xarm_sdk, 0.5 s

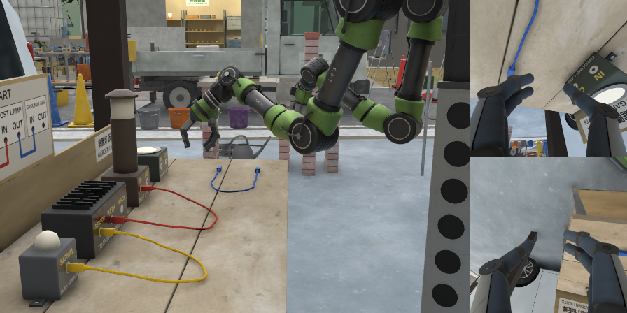R 539 -262 951, 33 -3 -95, -57 79 -22, 46, tips 0 -32 146, 12 31 147, -12 31 147. L 661 147 929, 32 -6 -94, 58 80 14, 46, tips 0 32 145, 12 -31 146, -12 -31 146. Base. Camera -399 1438 1290, 56 -79 -23, -82 -58 -1
right.set_servo_cartesian([539.1, -261.8, 951.1, -166.9, 14.0, -141.3])
right.set_gripper_position(313)
right.move_thumb(0.0, -32.4, 145.7)
right.move_index(11.5, 31.2, 146.6)
right.move_middle(-11.5, 31.2, 146.6)
left.set_servo_cartesian([660.6, 146.9, 929.2, 171.4, 17.1, 141.8])
left.set_gripper_position(312)
left.move_thumb(0.0, 32.2, 145.3)
left.move_index(11.5, -30.9, 146.2)
left.move_middle(-11.5, -31.3, 146.5)
base.move(0.0, 0.0, 0.0)

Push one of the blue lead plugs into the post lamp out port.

right.set_servo_cartesian([539.0, -261.9, 951.2, -166.8, 14.0, -141.3])
right.set_gripper_position(315)
right.move_thumb(0.0, -32.5, 145.8)
right.move_index(11.5, 31.6, 146.7)
right.move_middle(-11.5, 31.6, 146.7)
left.set_servo_cartesian([645.3, 57.4, 894.6, 170.6, 14.9, 117.0])
left.set_gripper_position(314)
left.move_thumb(0.0, 32.0, 144.8)
left.move_index(11.5, -31.6, 146.1)
left.move_middle(-11.5, -31.0, 146.4)
base.move(0.2, 0.1, 0.0)
